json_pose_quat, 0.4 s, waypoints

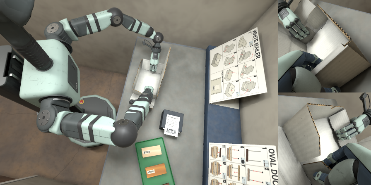R 508 -57 849, 21 -5 -98, 28 96 2, 0, tips 13 30 103, 17 40 104, 4 40 103, -10 44 100. L 572 154 838, 0 -2 -100, 25 97 -2, 40, tips 13 -17 104, 18 -68 105, 4 -71 105, -10 -76 102. Base. Camera 347 -388 1744, 11 37 -92, 99 -16 5
{"right": {"position": [0.508, -0.057, 0.849], "rotation": [0.109, 0.144, 0.984, -0.007], "gripper": 0.000, "thumb": [0.013, 0.030, 0.103], "index": [0.017, 0.040, 0.104], "middle": [0.004, 0.040, 0.103], "ring": [-0.010, 0.044, 0.100]}, "left": {"position": [0.572, 0.154, 0.838], "rotation": [0.003, 0.126, 0.992, -0.011], "gripper": 0.040, "thumb": [0.013, -0.017, 0.104], "index": [0.018, -0.068, 0.105], "middle": [0.004, -0.071, 0.105], "ring": [-0.010, -0.076, 0.102]}, "base": [0.000, 0.000, 0.000]}

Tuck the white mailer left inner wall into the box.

{"right": {"position": [0.507, -0.056, 0.843], "rotation": [0.101, 0.142, 0.985, -0.008], "thumb": [0.013, 0.055, 0.092], "index": [0.015, 0.018, 0.089], "middle": [0.004, 0.035, 0.101]}, "left": {"position": [0.576, 0.163, 0.832], "rotation": [0.002, 0.178, 0.984, -0.016], "gripper": 0.029, "thumb": [0.013, -0.022, 0.104], "index": [0.018, -0.061, 0.105], "middle": [0.004, -0.066, 0.105], "ring": [-0.010, -0.075, 0.102]}}
